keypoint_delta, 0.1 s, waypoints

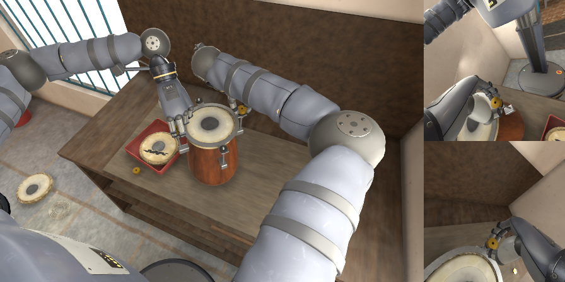R 69 494 487, 0 100 0, 92 0 39, 19, tips 14 29 124, 24 64 125, 6 62 125, -10 43 56, -22 42 51. L -123 495 416, 0 100 0, -39 0 92, 19, tips 15 -29 124, 24 -63 126, 6 -64 125, -10 -43 56, -22 -42 51. Base. Camera 789, -3 80 60, 100 4 0

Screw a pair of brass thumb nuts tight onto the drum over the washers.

R500500502513500502486500494t500499500i500501500m500501500r500500500l501499501 L500500501503499487496499512t500501500i500499500m500499500r500500500l501502502 B501500500
